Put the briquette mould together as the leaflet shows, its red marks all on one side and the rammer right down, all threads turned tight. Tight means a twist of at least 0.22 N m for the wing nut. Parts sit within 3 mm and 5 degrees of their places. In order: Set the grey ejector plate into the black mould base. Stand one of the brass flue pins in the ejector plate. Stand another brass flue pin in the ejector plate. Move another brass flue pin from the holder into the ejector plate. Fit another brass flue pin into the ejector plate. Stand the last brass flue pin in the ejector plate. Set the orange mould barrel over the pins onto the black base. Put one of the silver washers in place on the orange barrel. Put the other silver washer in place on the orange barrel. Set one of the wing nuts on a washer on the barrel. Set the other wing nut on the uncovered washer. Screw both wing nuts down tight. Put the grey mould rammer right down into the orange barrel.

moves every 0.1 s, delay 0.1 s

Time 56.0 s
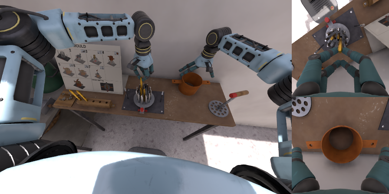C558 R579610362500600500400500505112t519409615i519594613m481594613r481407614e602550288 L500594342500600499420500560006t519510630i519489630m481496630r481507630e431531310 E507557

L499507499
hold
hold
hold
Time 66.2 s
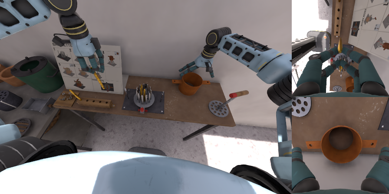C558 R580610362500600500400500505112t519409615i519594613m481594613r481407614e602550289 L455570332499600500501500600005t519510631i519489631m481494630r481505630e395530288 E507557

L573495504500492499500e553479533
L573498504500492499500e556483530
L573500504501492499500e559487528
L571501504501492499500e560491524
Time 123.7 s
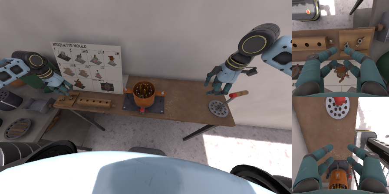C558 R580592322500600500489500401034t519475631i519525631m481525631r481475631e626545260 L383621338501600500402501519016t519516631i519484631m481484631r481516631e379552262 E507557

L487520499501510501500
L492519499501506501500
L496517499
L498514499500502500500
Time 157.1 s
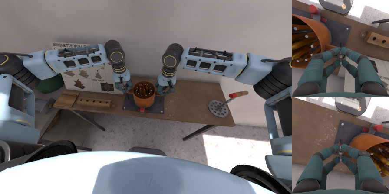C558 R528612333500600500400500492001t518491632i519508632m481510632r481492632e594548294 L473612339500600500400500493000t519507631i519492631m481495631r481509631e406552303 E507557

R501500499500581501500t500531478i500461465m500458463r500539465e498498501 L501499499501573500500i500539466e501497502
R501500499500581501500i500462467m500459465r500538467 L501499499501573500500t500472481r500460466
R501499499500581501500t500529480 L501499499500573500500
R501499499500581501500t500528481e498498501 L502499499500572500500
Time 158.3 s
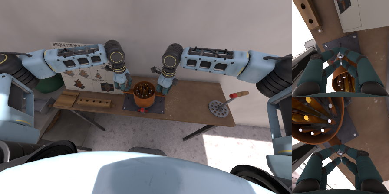C558 R528612333500600500562500578000t518491630i519504630m481509631r481496630e594545293 L473612339500600500545500589000t519504629i519491631m481496630r481509631e407551302 E507557

hold
Rt501523487i500471479m500466476r500529479 Lt500480488i500534475m500529478r500467476
Rt500508496i500489494m500487494r500511494 Lt500493497i500513494m500511494r500487494
Rt500499500i500501500m500501500r500499500 Lt500501500i500499500m500499500r500501500
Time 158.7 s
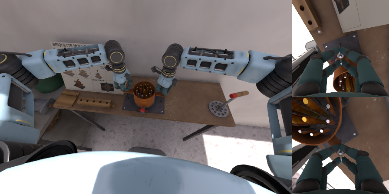C558 R528612332500600500564500577000t518491630i519505630m481509631r481496630e594545293 L473612339500600500547500588000t519504630i519491631m481496630r481509631e407551302 E507557

Rt500497500i500503500m500503500r500497500 Lt500503500i500497500m500497500r500503500
Rt500495500i500505500m500505500r500495500 L502499498t500505500i500495500m500495500r500505500
R502497498t500489500i500514500m500510500r500486500 L502497498t500513500i500489500m500486500r500512500
R502482499m500510499 L501485499t500513501
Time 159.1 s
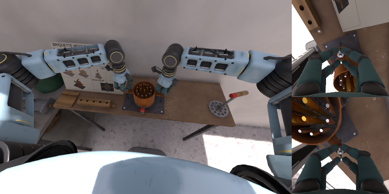C558 R528612333500600500564500576006t518487631i519509630m481513631r481492630e593545294 L473612339500600500547500588006t519509630i519487631m481492630r481514631e406551302 E507557

R507466498500498500500t500496501i500508501m500505500r500491501 L497472498500498500500t500509501i500494500r500505500
R530462495501491500500t500493500i500510500m500508500r500490500 L483469492500489500500i500499500
R557468491500483500500 L466474484500479500500
R578477488500477499500i500506500m500505500r500494500 L452483477500469500500
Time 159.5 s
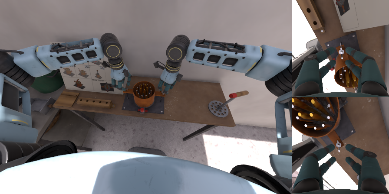C558 R532603332499600500561500579028t518477631i519522631m481522631r481478631e596543292 L471605338500600500543500591024t519520631i519479631m481480631r481521631e405549301 E507557

R589482486500474499500 L443489473500464500500
R593485486500473499500e553500445 L439489471499461500500
R594486485500473499500 L437486471499460500500
R594486485499472499500 L438480472499461501500
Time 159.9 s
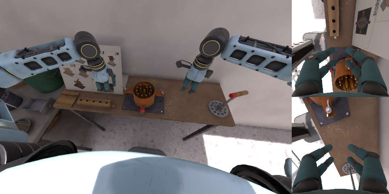C558 R559597329499600501537499593036t518474631i519525631m481526631r481475631e614542278 L453601330501600501506499600024t519520631i519480631m481480631r481520631e391548288 E507557

R594486485499472499500 L442477474499463501500
R594487486499472499500 L452478478499470501500
R594488486500472499500 L464482483499477501500
R593489486500473499500 L478489489499486501500
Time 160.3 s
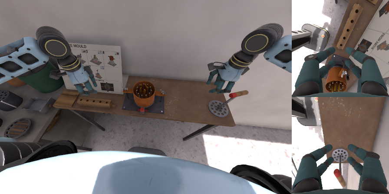C558 R589593325499600500508500600036t518474631i519525631m481526631r481475631e626544260 L436594323501600501469499595024t519520631i519480631m481480631r481520631e381548271 E507557

R587492487500474499500 L488494495
R570502489500480498500
R550511491500485498500 L498499499
R529513494
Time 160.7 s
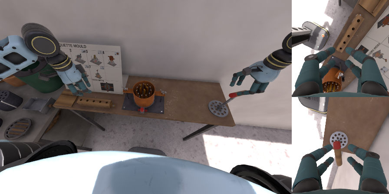C558 R614591322499600501482499598036t518474631i519525631m481526631r481475631e630546248 L432592321500600500460500592024t519520631i519480631m481480631r481520631e379549266 E507557

R515509497
R506504498
hold
hold
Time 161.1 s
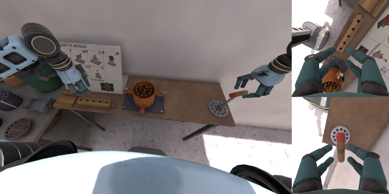C558 R620594321500600500477499597036t518474631i519525631m481526631r481475631e630548245 L432592321500600500460500592024t519520631i519480631m481480631r481520631e380549266 E507557

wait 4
R498499499
L499499500
hold
hold
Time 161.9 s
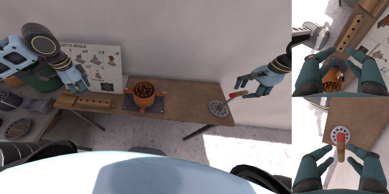C558 R619594321500600501477500597036t518474631i519525631m481526631r481475631e630548245 L432592321500600500460500592024t519520631i519480631m481480631r481520631e380549266 E507557

hold
R498507500500499500500 L500500499
R496515500t500503500i500498500m500497500r500502500e499499502
R496520500t500504500i500493499m500493499r500506499
R497519499500499500500i500496500m500496500r500504500
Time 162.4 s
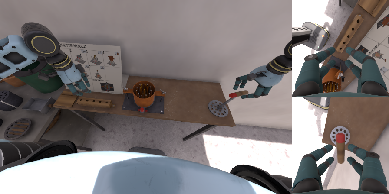C558 R619596321500600500476500597035t518474631i519525631m481526631r481475631e630548245 L432592321500600500460500592024t519520631i519480631m481480631r481520631e380549266 E507557

R499513498t500504500i500496500m500495500r500504500
R499507498t500504500i500496500m500496500r500504500
Rt500504500m500496500
Rt500504500i500496500m500496500r500504500
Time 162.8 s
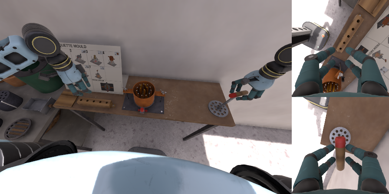C558 R618601321500600500476500597025t518479631i519520631m481520631r481480631e630548245 L432592321500600500460500592024t519520631i519480631m481480631r481520631e380549266 E507557

Rt500504500i500501500m500501500r500504500
Rt501500500i500499500m500499500r500500501
Rt500506498i500490497m500489497r500509497
Rt500512495i500479491m500479491r500518492
Rt500516493i500474488m500474488r500525488
R500499499i500476489
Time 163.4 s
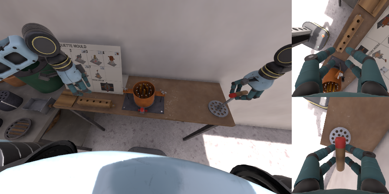C558 R618602321500600500476500597018t519483630i519517631m481517631r481483631e630548245 L432592321500600500460500592024t519520631i519480631m481480631r481520631e380549266 E507557

Rr500523489
Rm500477489
hold
hold
hold
hold
R500497499
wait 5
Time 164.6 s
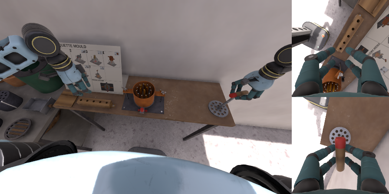C558 R618602321500600500476500597017t519484630i519516630m481516630r481483630e630548245 L432592321500600500460500592024t519520631i519480631m481480631r481520631e379549266 E507557

hold
hold
hold
R498497499
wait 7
R499483498
R499467498
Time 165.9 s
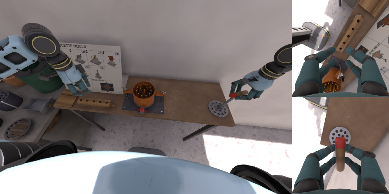C558 R618601321500600500476500597017t519484630i519516630m481516630r481483630e630548245 L432592321500600500460500592024t519520631i519480631m481480631r481520631e379549266 E507557

R499446498
R498432499
R490419500500498500500
R479415501500494500500e492476522
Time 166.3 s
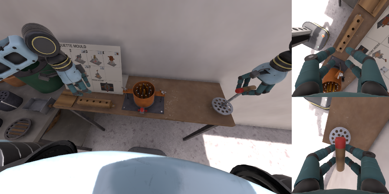C558 R618589321500600501476499597017t519484630i519516630m481516630r481483630e630546246 L432592321500600500460500592024t519520631i519480631m481480631r481520631e379549266 E507557

R459423503499488500500e488473530
R439438506499482500500e485473533
R422459508500477499500e482476537
R412477510500474499500e479480540
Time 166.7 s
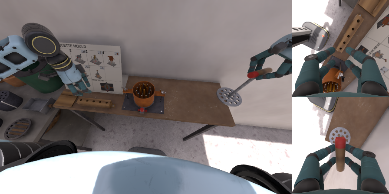C558 R605563323500600500463500593017t519484630i519517630m481516630r481483630e625537256 L432592321499600500460500592024t519520631i519480631m481480631r481520631e379549266 E507557

R407490510500473500500e475481542
R405496510500472501500e470483545
R405498510500472501500e465484546
R404499509500472501500t500514494i501477489r501524488e458485548
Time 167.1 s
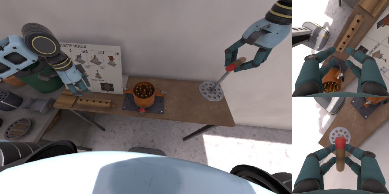C558 R581560326501600500441500581017t519484630i519517630m481516630r481483630e620532266 L432592321500600500460500592024t519520631i519480631m481480631r481520631e380549266 E507557

R404499509500472501500e451486549
R404499509500472501500e445487547
R404499510500472501500e438490545
R405499510500472501500e432491540
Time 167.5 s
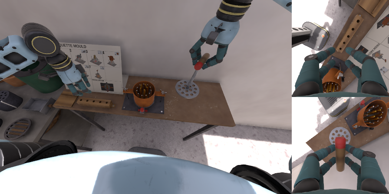C558 R551560329501600500420501559017t519484630i519517630m481516630r481484630e606528281 L432592321500600500460500592024t519520631i519480631m481480631r481520631e380549266 E507557

R407499509501472501500e427493535
R410499509501473501500e425494528
R419499507501476501500e429496520
R430499506501479501500e435498513
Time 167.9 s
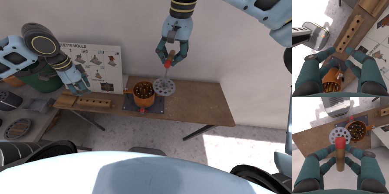C558 R522559333501600499406501533017t519484630i519517630m481516630r481484630e584525292 L432592321500600500460500592024t519520631i519480631m481480631r481520631e380549266 E507557

R448501504501484501500e450501508 L501499498
R464503503501489501500e464502504
R479504501
hold
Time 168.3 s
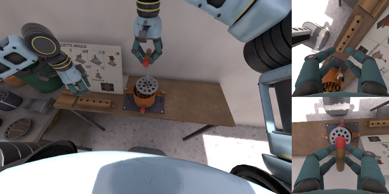C558 R504560335500600500401500514017t519484630i519517630m481516630r481484630e567524296 L432592321500600500460500592024t519520631i519480631m481480631r481520631e380549266 E507557

R496500499501498500500
hold
hold
hold
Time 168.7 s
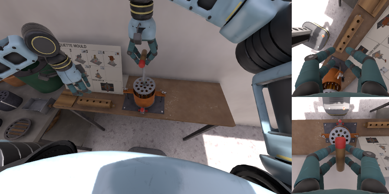C558 R500561335500600500401500511017t519484630i519517630m481516630r481484630e564525296 L432592321500600500460500592024t519520631i519480631m481480631r481520631e380549266 E507557

R501498498500500501500
Rt499513495i501477489m501476488r501524488
R501498498
hold
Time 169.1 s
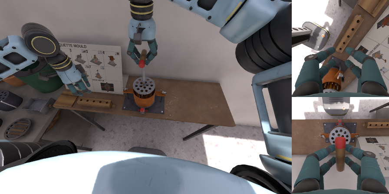C558 R500561335500600500401500511017t518484630i519516630m481516630r481484630e564525296 L432592321500600500460500592024t519520631i519480631m481480631r481520631e380549266 E507557

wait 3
R502499498
R503499498
hold
hold
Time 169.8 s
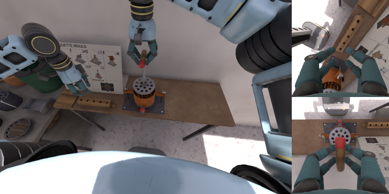C558 R501562335500600500401500511017t518484630i519516630m481516630r481484630e565525296 L432592321500600500460500592024t519520631i519480631m481480631r481520631e380549266 E507557

hold
R501498498
R501500498
R501502498
R502503498
R502504499
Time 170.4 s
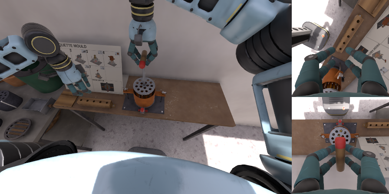C558 R501563335500600500401500511017t518484630i519516630m481516630r481484630e565526296 L432592321500600500460500592024t519520631i519480631m481480631r481520631e380549266 E507557

R502509499
R501515498
R501521498
R501526498
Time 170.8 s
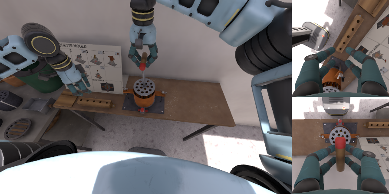C558 R501565335500600500401500510017t518484630i519516630m481516630r481484630e566527297 L432592321500600500460500592024t519520631i519480631m481480631r481520631e380549266 E507557

R501531499
R501537499e506516504
R501542498e504518505
R501545498e505519504
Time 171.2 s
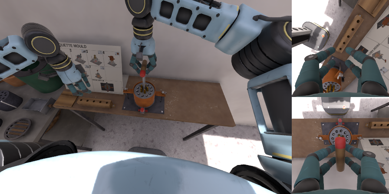C558 R501575335500600500401500511017t518484630i519516630m481516630r481484630e568532298 L432592321500600500460500592024t519520631i519480631m481480631r481520631e380549266 E507557

R501542498e503518504
R501535498e503516503
R502526498e502511502
R501518498
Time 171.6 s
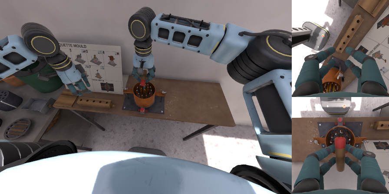C558 R501590335500600500401500511017t518484630i519516630m481516630r481484630e569537299 L432592321500600500460500592024t519520631i519480631m481480631r481520631e380549266 E507557

R501510498
hold
hold
hold
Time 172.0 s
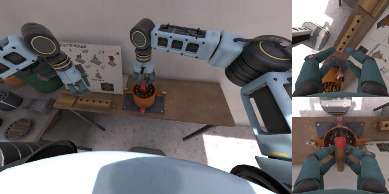C558 R501595335500600500401500511017t518484630i519516630m481516630r481484630e570539300 L432592321500600500460500592024t519520631i519480631m481480631r481520631e380549266 E507557

hold
hold
hold
hold
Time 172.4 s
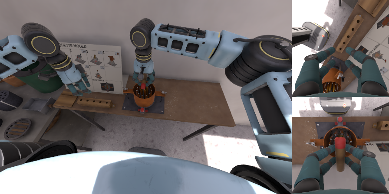C558 R501595335500600500401500511017t518484630i519516630m481516630r481484630e570539300 L432592321500600500460500592024t519520631i519480631m481480631r481520631e380549266 E507557

R501500499t500509497i500483493m500483493r500517492
Rt500503499i500495498m500495498r500505498
Rt500499500i500501500m500501500r500499500
Rt500497500i500504500m500503500r500497500
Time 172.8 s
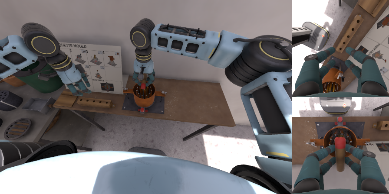C558 R501595335499600500401499511017t518483630i519517630m481516630r481483630e570539300 L432592321500600500460500592024t519520631i519480631m481480631r481520631e380549266 E507557

Rt500495500i500505500m500506500r500495500
R501497499t500493500i500507500m500507500r500493500
R501485499t500495501i500505501
R502470497r500497501
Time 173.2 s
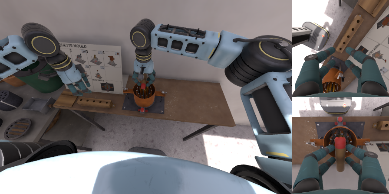C558 R501595335500600500401500511028t518478630i519522630m481522631r481478630e570539300 L432592321500600500460500592024t519520631i519480631m481480631r481520631e380549266 E507557

R510459492
R520457484t501500500
R536467471e540485489
R551479461e556489483
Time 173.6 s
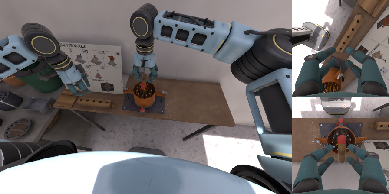C558 R503584334499600500401499510034t518475631i519525631m481525631r481475631e572535299 L432592321500600500460500592024t519520631i519480631m481480631r481520631e380549266 E507557

R561486453e565493477
R564486450e566496471
R563480451e561496467
R558477454e554496465
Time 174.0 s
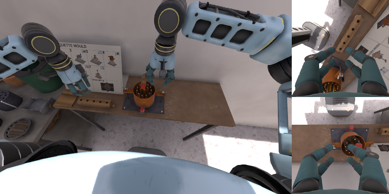C558 R519578321499600501401499510033t519475631i519525631m481525631r481475631e591532293 L432592321500600500460500592024t519520631i519480631m481480631r481520631e380549266 E507557

R549477461
R537482470
R523488481
R512494490
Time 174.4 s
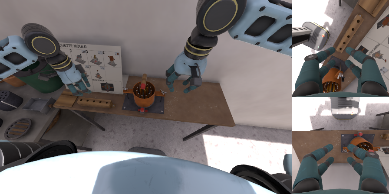C558 R535571309499600502401499511033t519475631i519525631m481525631r481475631e606531282 L432592321500600500460500592024t519520631i519480631m481480631r481520631e380549266 E507557

R505498495499500499500
hold
hold
hold
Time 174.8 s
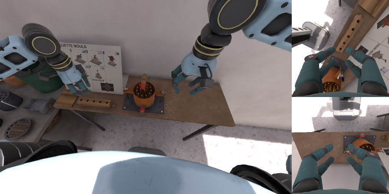C558 R538570307500600500401500511033t519475631i519525631m481525631r481475631e609531280 L432592321500600500460500592024t519520631i519480631m481480631r481520631e380549266 E507557

hold
R501499499
hold
hold
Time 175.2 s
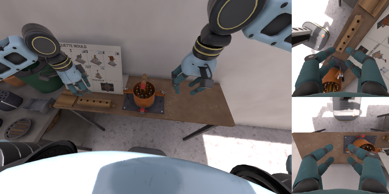C558 R538570307500600500401500511033t519475631i519525631m481525631r481475631e609531280 L432592321500600500460500592024t519520631i519480631m481480631r481520631e380549266 E507557

hold
hold
hold
hold
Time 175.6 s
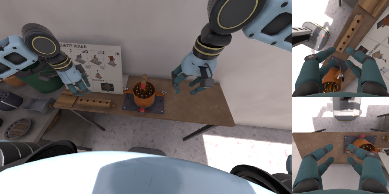C558 R538570307500600500401500511033t519475631i519525631m481525631r481475631e609531280 L432592321500600500460500592024t519520631i519480631m481480631r481520631e380549266 E507557

done
